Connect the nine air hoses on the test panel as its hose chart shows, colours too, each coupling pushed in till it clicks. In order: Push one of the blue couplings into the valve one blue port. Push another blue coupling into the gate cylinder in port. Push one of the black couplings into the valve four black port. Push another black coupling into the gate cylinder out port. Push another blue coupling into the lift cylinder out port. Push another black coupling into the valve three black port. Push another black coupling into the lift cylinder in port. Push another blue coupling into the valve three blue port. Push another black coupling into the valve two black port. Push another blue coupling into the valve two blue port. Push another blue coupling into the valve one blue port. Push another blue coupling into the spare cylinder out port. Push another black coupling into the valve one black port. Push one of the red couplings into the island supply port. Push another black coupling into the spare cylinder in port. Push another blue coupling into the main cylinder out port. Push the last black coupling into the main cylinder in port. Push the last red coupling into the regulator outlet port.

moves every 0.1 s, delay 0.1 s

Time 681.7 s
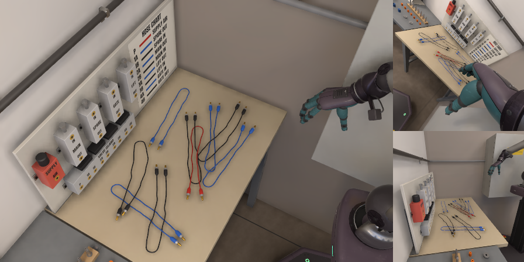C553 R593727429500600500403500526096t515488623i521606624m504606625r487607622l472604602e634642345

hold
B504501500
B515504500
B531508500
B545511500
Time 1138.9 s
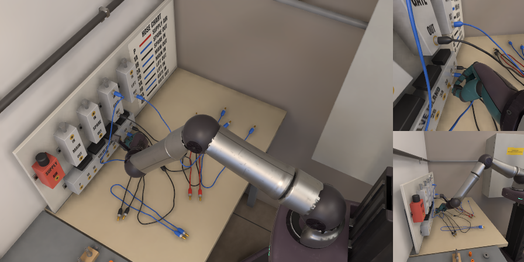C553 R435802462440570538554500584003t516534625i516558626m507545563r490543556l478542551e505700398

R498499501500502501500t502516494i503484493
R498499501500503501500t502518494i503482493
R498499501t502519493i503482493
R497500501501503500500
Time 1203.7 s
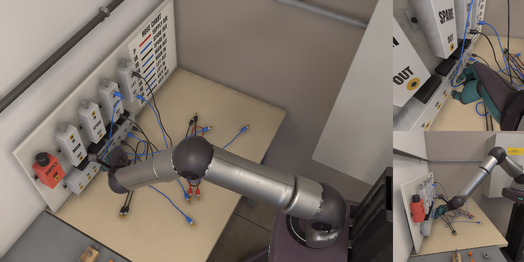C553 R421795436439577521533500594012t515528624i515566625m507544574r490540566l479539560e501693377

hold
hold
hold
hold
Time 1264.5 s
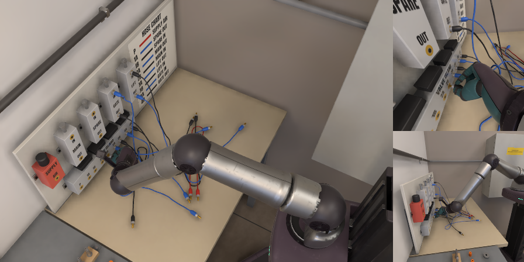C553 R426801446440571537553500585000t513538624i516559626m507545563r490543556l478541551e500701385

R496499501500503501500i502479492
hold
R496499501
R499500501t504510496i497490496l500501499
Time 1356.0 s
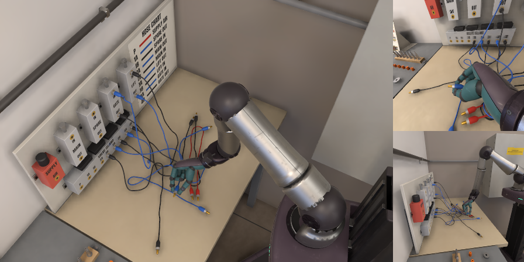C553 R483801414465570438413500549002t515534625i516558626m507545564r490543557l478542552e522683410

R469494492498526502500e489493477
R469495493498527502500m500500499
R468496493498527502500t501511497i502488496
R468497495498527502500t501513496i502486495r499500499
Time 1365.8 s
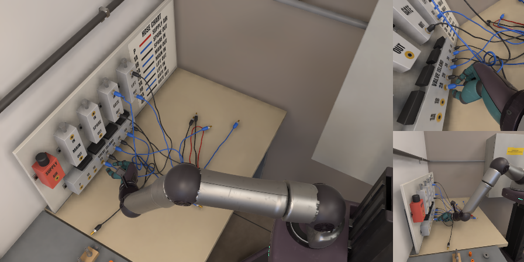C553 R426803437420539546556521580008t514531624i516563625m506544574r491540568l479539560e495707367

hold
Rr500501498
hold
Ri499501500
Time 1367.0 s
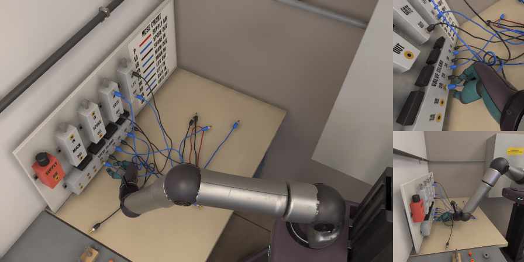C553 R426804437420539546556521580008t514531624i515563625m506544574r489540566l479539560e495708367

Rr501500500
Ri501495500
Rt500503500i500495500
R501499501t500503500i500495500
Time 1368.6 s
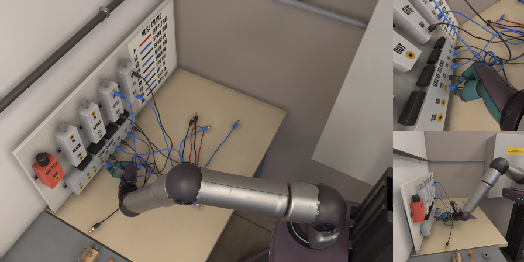C553 R425803437421539546557521580000t513537624i516555626m506544570r490541562l478540556e495708368

R487497506
R487497506
hold
hold
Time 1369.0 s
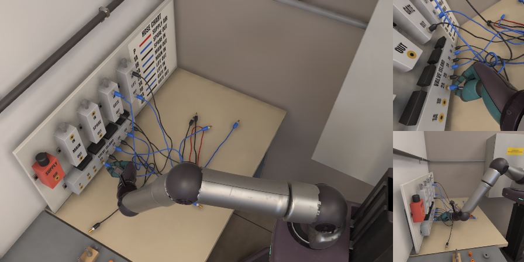C553 R425803437421540546557521580000t511538623i516557626m506544570r490541562l478540556e495708369

hold
R491497504
R493496504
hold
hold
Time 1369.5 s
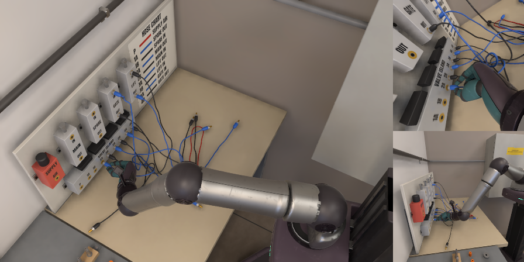C553 R424803437421540546557521580000t511538623i516557626m506544570r490541562l478540556e495708369

R491497505
R490497506
R489497506
R489497506
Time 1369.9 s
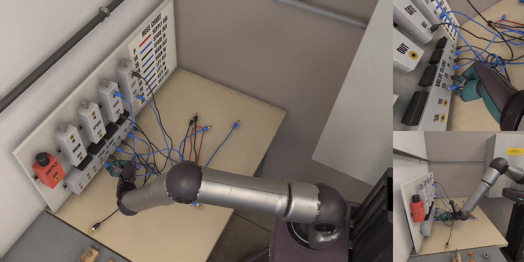C553 R424802438421539546557521580000t511538623i516557626m506544570r490541562l478540556e495708369

hold
hold
R492498504
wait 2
R497499502t505504499i501491497
R501499501t504499500i500498499m500500502r500500502l501500501
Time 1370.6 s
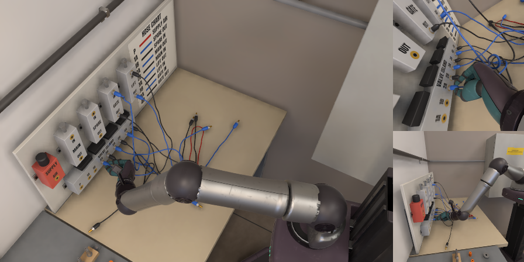C553 R423802438421540546557520580000t511538623i516557626m506544570r490541562l478540556e495708369

R503499500t504493501i499506499l500500502
R503498498502499500500t504491501i499509499m500500502
R503492492510497494500t503492501i499509500m500500502r500500503l500500502
R502486484517494487500m500500502
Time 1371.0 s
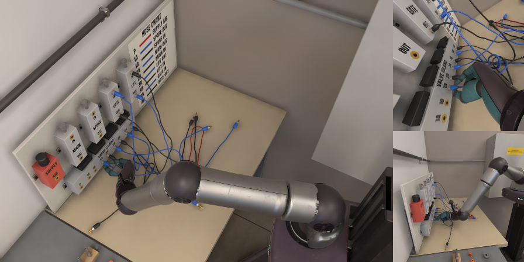C553 R423802438420539546556520580008t514530624i515563625m506544572r490541564l478540558e495707369

R500483475515489485500t500499500i500502500r500500503
R498485469509483487500m500500501l501499501
R497489467502479490500i500499500
R496494467498477491500r500500499e507478480
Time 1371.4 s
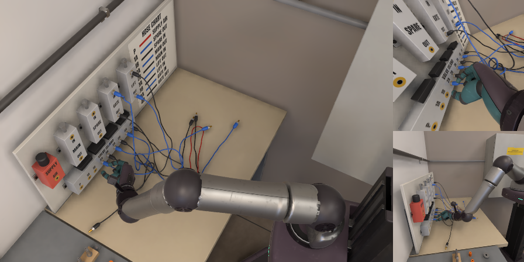C553 R423798430421544542547501588012t515528624i515566625m506544574r490541567l479540560e496706363

R496498467497477491500e507480482
R496500468497476491500e506483487
R497502469498476492500
R497504470498476492500
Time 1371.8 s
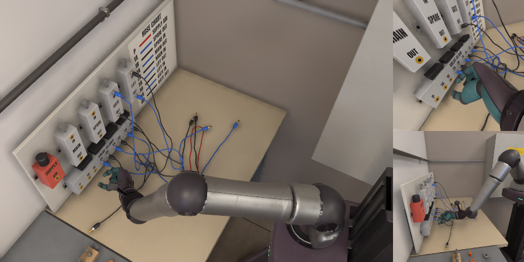C553 R421797419417552521524499597012t515528624i515566625m506544574r490540566l479539560e498699357

R497505471499476492500
R497505471499475492500
R497506472500475492500
R497506473500475493500
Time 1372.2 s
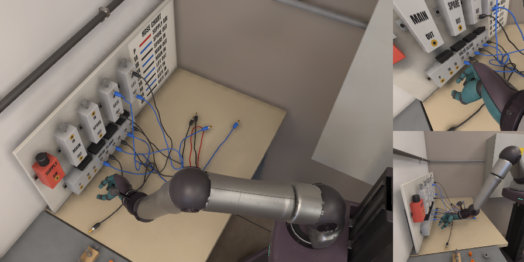C553 R420799409419559499498499600012t515528624i515566625m506544574r490540566l479539560e499695357

R497506474500475493500
R497507475501475493500
R497507476502475493500
R496507477502475493500
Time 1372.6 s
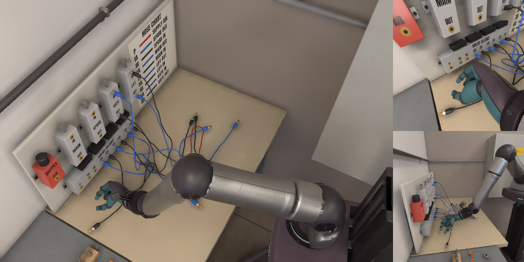C553 R419802400427565479472500596012t515528624i515566625m506544574r490540566l479539560e500692364

R496508478503475493500
R496509479503476493500
R496510481504477493500
R497511484504480493500
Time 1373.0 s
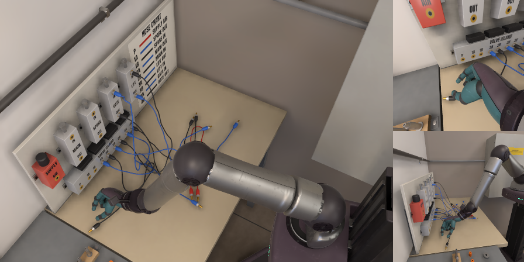C553 R418805393440572464449500586012t515528624i515566625m506544574r490540566l479539560e501691372

R497512488504484495500
R499512492503488496500
R499509495
hold
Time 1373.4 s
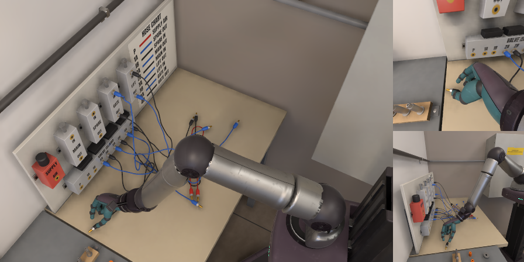C553 R417809389451576458435500576012t515528624i515566625m506544574r490540566l479539560e501693378

R501502499500498500500
hold
hold
hold
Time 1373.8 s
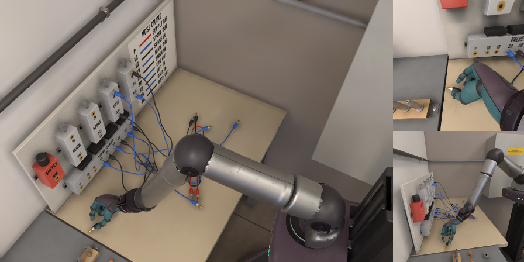C553 R417810388452577457433500574012t515528624i515566625m506544574r490540566l479539560e501694379

R498507499
R495515499
R494517498
R496513499
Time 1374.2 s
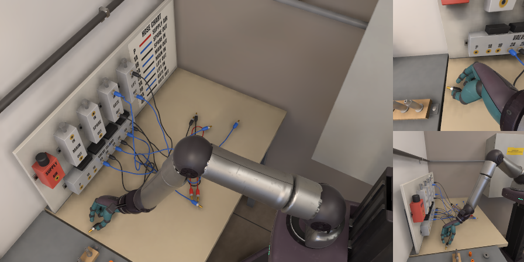C553 R416812388452577457433500574012t515528624i515566625m506544574r490540566l479539560e500696379

hold
hold
hold
hold
R502501499500498500500t499505500i500495500
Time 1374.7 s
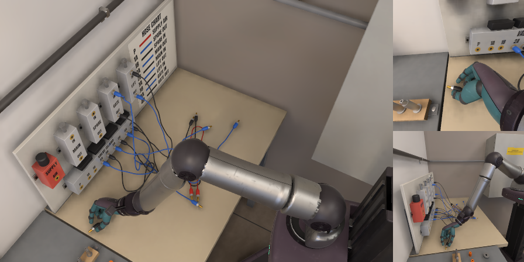C553 R415815388452577457433500574012t515528624i515566625m506544574r490540566l479539560e499699379

R503500498500495500500e501502507
Rt499505500i500494500
Rt499505500i501494500
R502500500t499505500i501494500
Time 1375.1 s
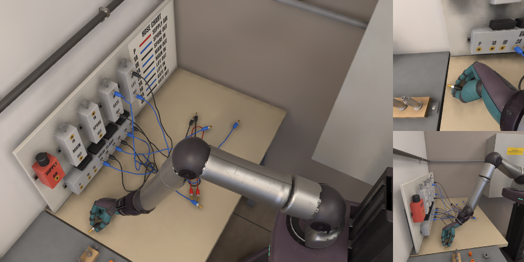C553 R416815387454577456430500572006t516532625i515561626m506544574r490540566l479539560e500699381

R502500500500499500500t499506500i500497500
Rt499505498i500495498
Rt500509496i502491496m500500497r500500497l500500498
Rt500513495i502486495
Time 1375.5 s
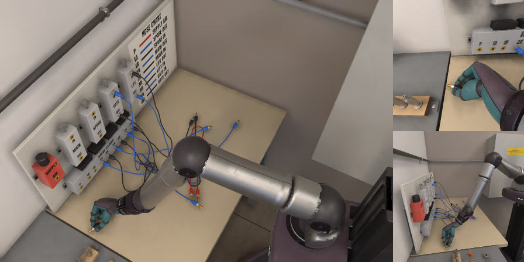C553 R416815387454577455429500571003t516534625i516558626m506544574r490540566l479539560e500699381

Rt500512496i502489496m500500497r500500497l501500497
Rt499508498i501493498m500500497r500500497
Rt499506498i501495498m500500497l501501498
R502499500m500500497r500500497l500500498
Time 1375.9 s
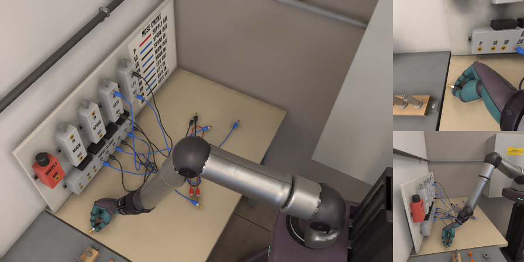C553 R416815387454577455429500571002t516534624i516557625m506544570r490540562l479539556e500699381

R507492499500497500500m500500497l500500498
R513485496500494500500m500500497r500501498l500501498
R526480492500488500500
R538480488500482500500
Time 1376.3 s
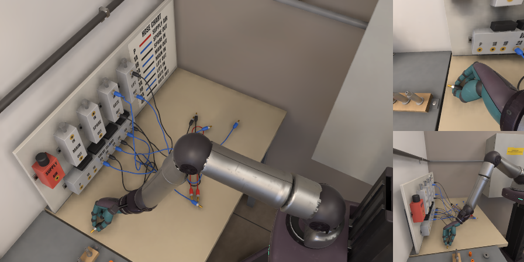C553 R418813386456577453427500568003t515534624i516558625m506544566r490541559l479540554e501697383

R548485484500478500500t501507498i501493498r500501499
R553489482500475500500t501508498i501492498l500500499
R556493481500474500500t501509497i501491497m500500498r500501498e521486531
R558496482500474500500t502511497i502490496l500501498e519488527
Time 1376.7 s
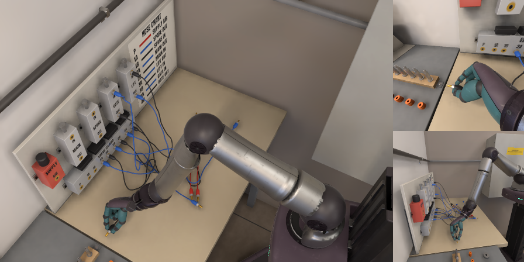C553 R433809381468577446414500551002t515534624i516558626m506544566r490542558l478541553e507690392

R561498484500474500500t502512497i502488496m500501498r500501498e517491523
R563501485500474499500t502513496i502488496
R566503487500474499500
R568506490500475499500m500500499
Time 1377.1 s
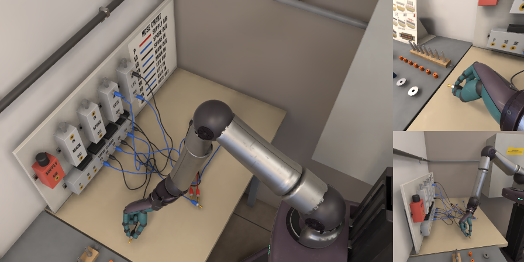C553 R451808376483578440403499526002t516534624i516557625m507545563r490543556l478542551e512686399

R566508493500477500500i502487495
R560511496500479500500
R547513498500484500500
R534514499500489500500
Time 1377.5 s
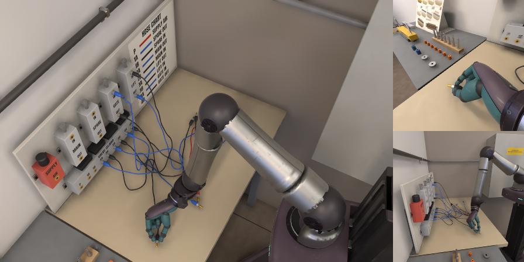C553 R471811374498579438400499503002t516534624i516557625m507545563r490543556l478542551e515686404

R520510499t502511497i502490497
Rt501507498i501494498
R504502500500498500500t501505499i501495499m500500501
Rm500499502r500500501l500499501
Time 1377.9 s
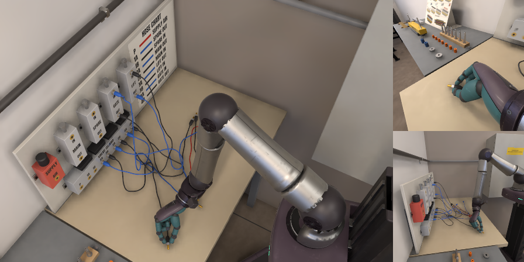C553 R477814374502579438400499496002t516534624i516558626m507545563r490543556l478542551e515689406

Ri501494498m500499503
Rr500499502l501499502
Rt500504499i500495499m500500501l501500501
R501500500t500502500i500499500m500500499r500500499l500501500
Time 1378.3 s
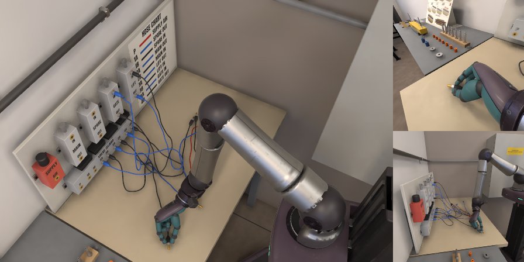C553 R478814374503579438400500495002t516534625i516558626m507544565r490542558l478541553e515689407

Rt500499500i500501500
Rt500497500i500503500
R501500500t500495500i499505500l500500499
Rt500494500i499508500m500500502r500499502l501498503
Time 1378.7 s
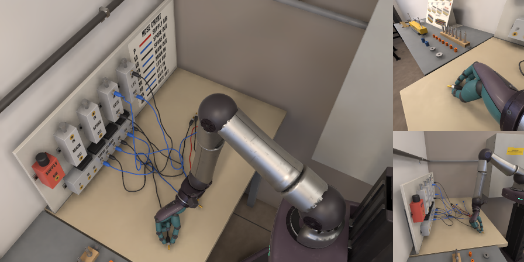C553 R478814374503579438400500495006t516531625i516560626m507544565r490542557l478542552e515689407

Rt499497500i499505500m500498504r500498506l500499503
Rm500499507l501497504
Rl501498503
Ri500500499m500501504r499501503l501499503
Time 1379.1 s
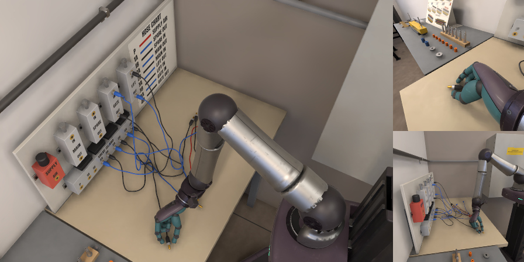C553 R478815374503579438400500495012t515527625i515566626m507543570r490540562l479539556e515689407

Rr500500502
Rm499500502r500500502
Rm499500502r500500502l500500501
Rl500500501
Rr500500501
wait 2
R502488503500504500500
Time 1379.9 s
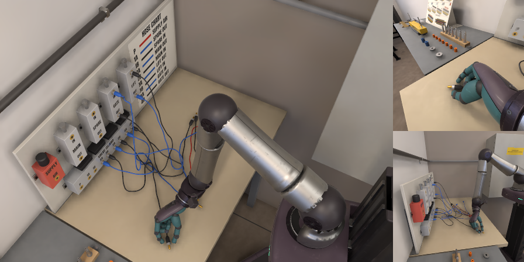C553 R478815374503579438400500495012t515527625i515566625m506543574r490540566l479539559e515689407

R504477507499508500500
R506469514497516500500
R509468521495523500500
R511472526495529501500
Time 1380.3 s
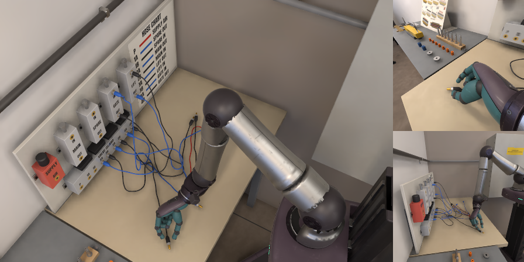C553 R478808377497578437400500505012t515527625i515566625m506543574r490540566l479539559e518685407

R512476530495532501500
R513481531495533502500
R513484531495533502500
R514487532496533502500
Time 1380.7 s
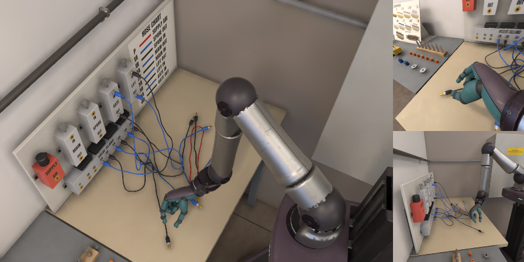C553 R481801386475574437407500537012t515527625i515566625m506543574r490540566l479539559e525678409

R515488532496534502500
R516489532497534502500
R517490532498534503500
R517491532498533503500e501498500
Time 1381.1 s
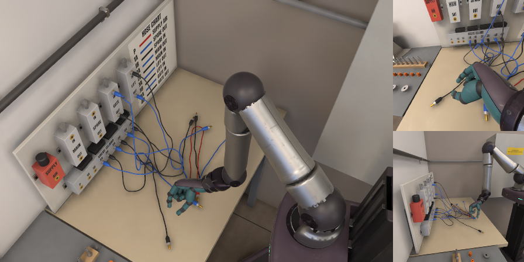C553 R484797396452571447426500567012t515528625i515566625m506543574r490540566l479539559e530676412

R517491533499533502500e501499499
R517492533499534502500e499498498
R518492533499534502500e499499498
R519494533499534502500
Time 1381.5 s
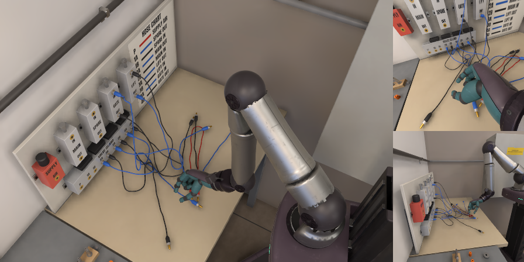C553 R488794407435568466454500589012t515528625i515566625m506543574r490540566l479539559e531675412

R520494533500534502500
R520495532500534501500
R521495532500534501500
R521496532500534501500
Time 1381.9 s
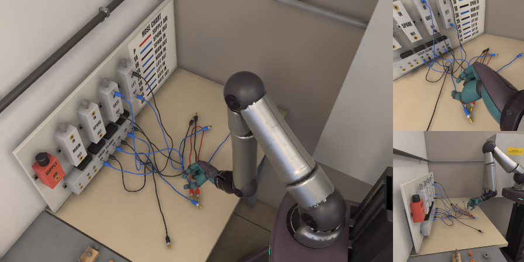C553 R493793419426567491488500599012t515528625i515566625m506543574r490540566l479539559e530675411

R522497533500534500500
R522498534500534500500
R523498534500534499500
R524499534500534499500
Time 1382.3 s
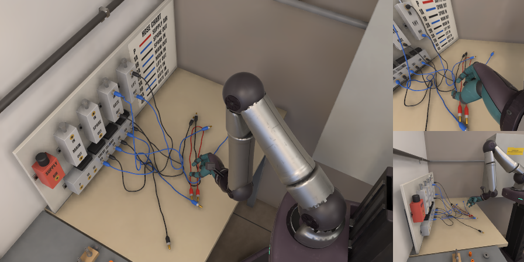C553 R499792430428567518524500597012t515528625i515566625m506543574r490540566l479539559e529674410

R524499534500534499500
R525500534500534499500
R524501534499534499500
R525502535499534499500
